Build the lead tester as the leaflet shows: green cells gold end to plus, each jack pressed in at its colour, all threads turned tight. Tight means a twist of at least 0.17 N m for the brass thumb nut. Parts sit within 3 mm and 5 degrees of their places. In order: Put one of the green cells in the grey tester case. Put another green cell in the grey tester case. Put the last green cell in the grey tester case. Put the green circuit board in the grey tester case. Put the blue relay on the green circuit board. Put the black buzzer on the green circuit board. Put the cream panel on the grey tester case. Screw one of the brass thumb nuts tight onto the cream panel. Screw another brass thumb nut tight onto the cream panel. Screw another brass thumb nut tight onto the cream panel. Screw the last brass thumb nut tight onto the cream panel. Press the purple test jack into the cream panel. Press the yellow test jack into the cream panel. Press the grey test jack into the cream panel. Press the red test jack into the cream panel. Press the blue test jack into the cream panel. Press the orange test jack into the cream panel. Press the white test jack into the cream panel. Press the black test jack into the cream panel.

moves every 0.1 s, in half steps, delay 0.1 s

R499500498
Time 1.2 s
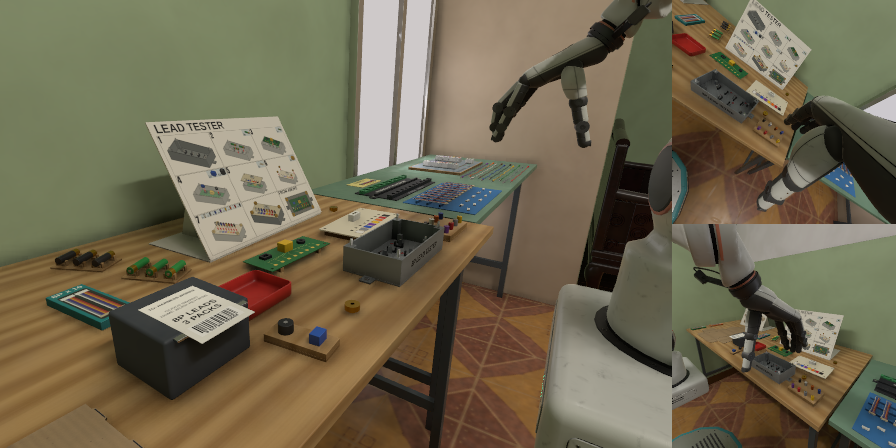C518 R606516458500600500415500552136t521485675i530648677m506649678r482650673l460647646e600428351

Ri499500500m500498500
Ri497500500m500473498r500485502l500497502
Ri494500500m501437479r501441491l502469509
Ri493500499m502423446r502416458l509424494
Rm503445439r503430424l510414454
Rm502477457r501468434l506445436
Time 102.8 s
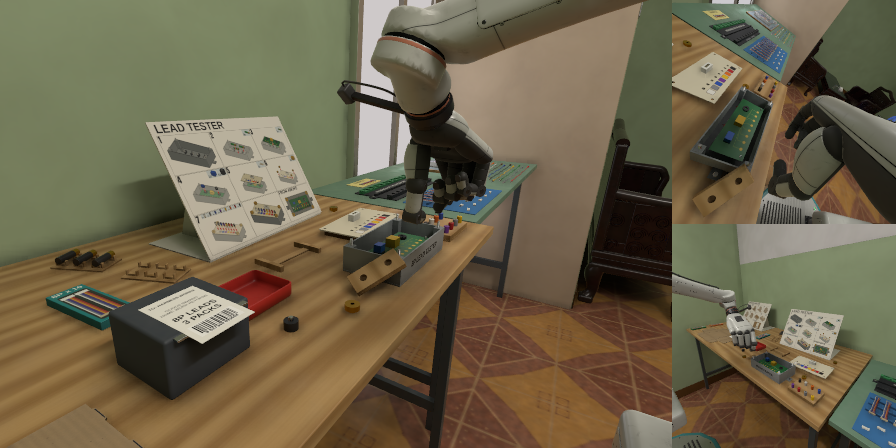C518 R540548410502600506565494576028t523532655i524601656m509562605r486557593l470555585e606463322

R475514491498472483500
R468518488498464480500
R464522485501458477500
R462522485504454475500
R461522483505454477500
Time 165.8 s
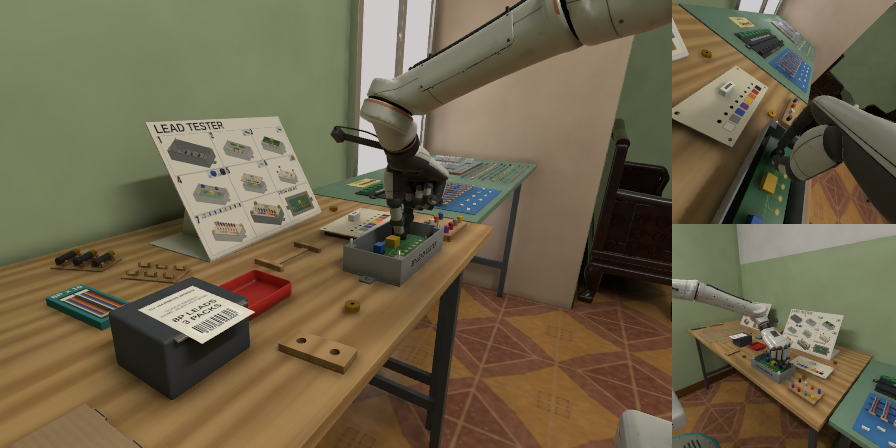C518 R538565452504600504555494583005t522547676i523583678m509564589r485560580l469560572e588470345

R503512496t508543481i508459480
R503516496t508544480i508458479
R503518498
R503520498
R503524498
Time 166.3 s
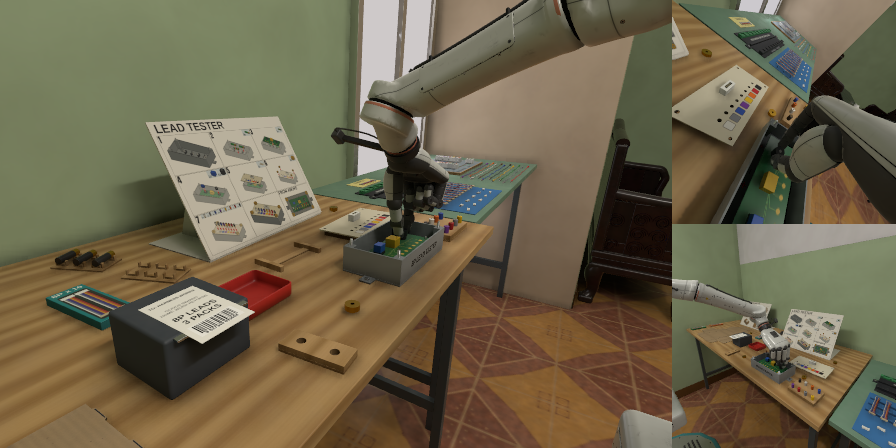C518 R538566452504600504555494583004t525548676i522583678m509564589r485560580l469560572e588470345

Rt502543481i509457478
hold
hold
R502508499t501523492i504477491
R500498500t501500500i500499500
R500496500t500499500i500501500
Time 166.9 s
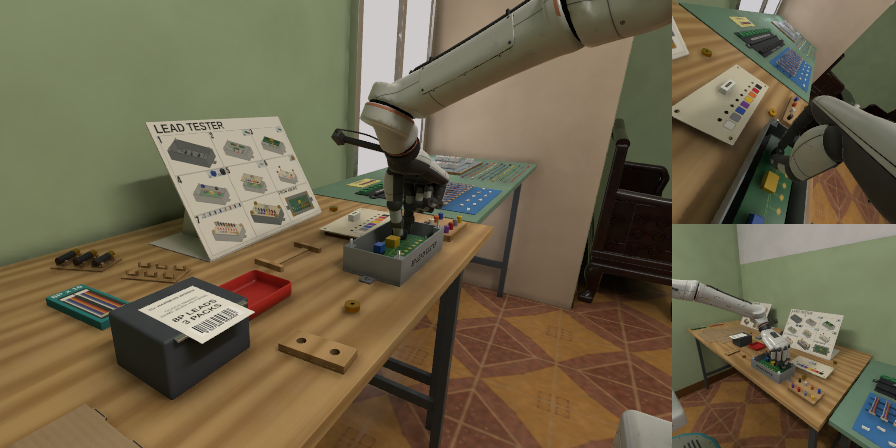C518 R538566452504600504555494583005t525547676i522583678m509564589r485560580l469560572e587471345

Rt500499500i500501500
R502496499500500500500t500499499i500501499
R502494499t501498499i500502499
hold
Rt500499500
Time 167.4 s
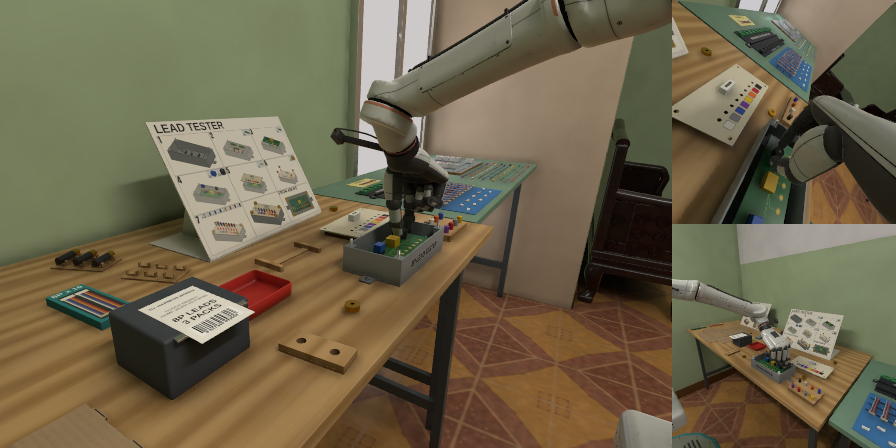C518 R538566452505600504555495583010t525544676i522586678m509564589r485560580l469560572e588470345

Rt496499501m500498516r500497514l501496512
Rt496503500i500497499m500498515r500497513l501496511
R502496499t497501501i499501501m499499513r500498511l501497510
R502486499t500503500i500498500l501500503
R502472499t500510498i501491498m500500498r500500498l501501498
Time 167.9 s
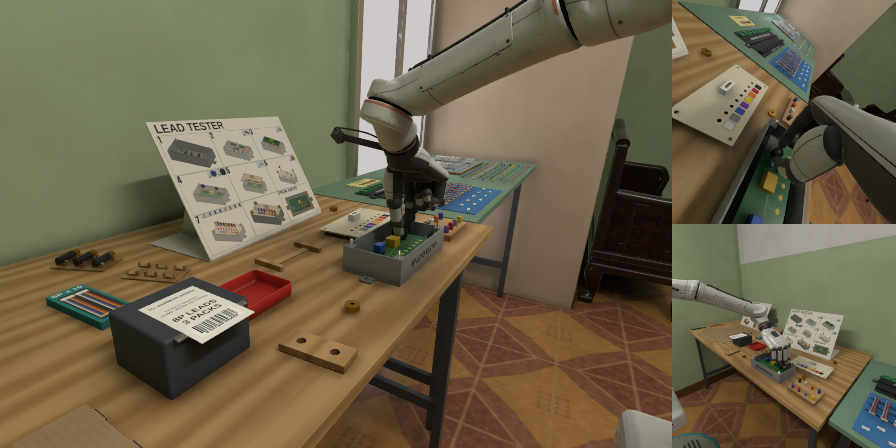C518 R538565452505600504555494583009t522544677i522587678m509561604r486557593l470555584e588470345

R502460499t500501500i500501500m500501501r500500501l501500500
R500454500i499504501l500500501
R500460500t500495501
R501472497
R501486497t500499500
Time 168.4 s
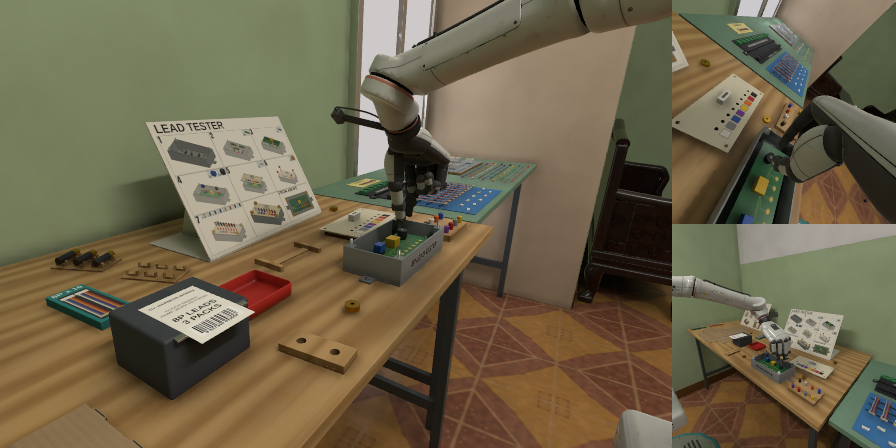C518 R538555452504600504555495583008t522545676i522588678m509562606r486557594l470556585e589469343

R502494499
hold
hold
B501499500
B507494500
B518484500
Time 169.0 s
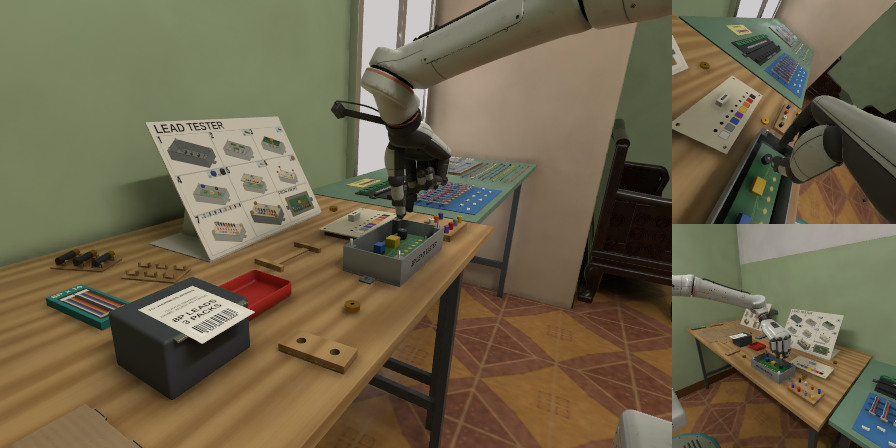C518 R538554452505600504555494583008t522545676i522588678m509562606r486557594l470556585e589469345

B526476500
B527475501
B520482501
B509493500
hold
